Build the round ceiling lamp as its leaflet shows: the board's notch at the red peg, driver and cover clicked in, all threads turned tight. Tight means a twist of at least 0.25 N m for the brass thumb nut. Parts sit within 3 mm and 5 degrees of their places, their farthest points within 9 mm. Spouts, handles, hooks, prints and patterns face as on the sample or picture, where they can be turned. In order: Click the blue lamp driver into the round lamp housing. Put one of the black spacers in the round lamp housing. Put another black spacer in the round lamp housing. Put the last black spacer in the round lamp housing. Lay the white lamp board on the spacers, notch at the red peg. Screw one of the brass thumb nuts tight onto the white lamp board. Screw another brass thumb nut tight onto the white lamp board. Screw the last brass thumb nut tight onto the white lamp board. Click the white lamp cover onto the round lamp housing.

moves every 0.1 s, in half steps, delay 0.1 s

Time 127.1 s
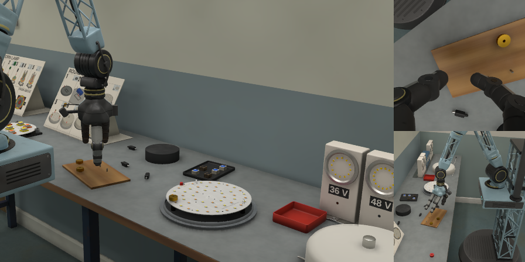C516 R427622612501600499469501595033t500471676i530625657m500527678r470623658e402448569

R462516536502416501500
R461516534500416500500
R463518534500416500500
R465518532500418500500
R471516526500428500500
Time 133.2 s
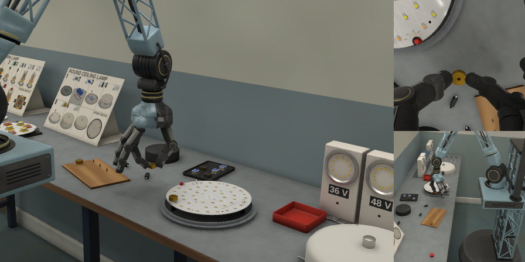C516 R474619590499600500404499471018t500478676i530595676m500519678r470595676e439451541

R604500439500488498500e544516462
R606500438500488498500e542518463
R604500439500488498500
R604500439500488498500
R604498439500488498500
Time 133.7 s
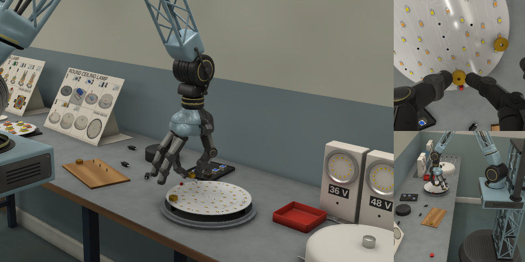C516 R502619574500600500409500459018t500478676i530595676m500519678r470595676e452455528

R603500441500488498500
R593504444500488498500
R581506451500490500500e546534445
R561510464500492498500e542534444
R543516475500494498500e534530456
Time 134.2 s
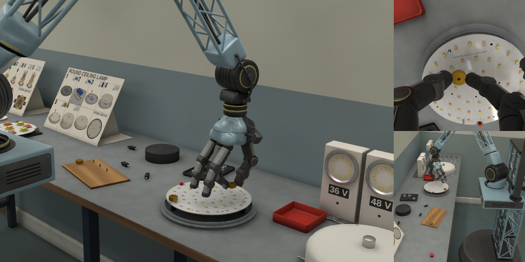C516 R528619559499600500414500449018t500478676i530595676m500519678r470595676e465464515

R522512490e519518479
R508504498
hold
hold
R499508502502500500500
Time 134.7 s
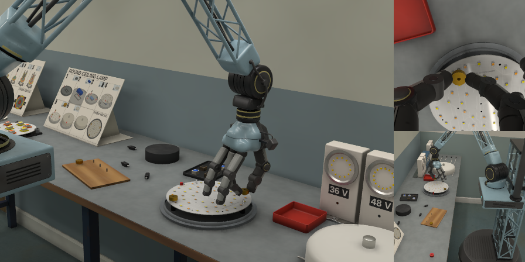C516 R534622555500600500415500447018t500478676i530595676m500519678r470595676e470468509

R497514505502500501500
R499516502e515516486
R500514502e514516482
R500514500e513514484
R499512502e512512489
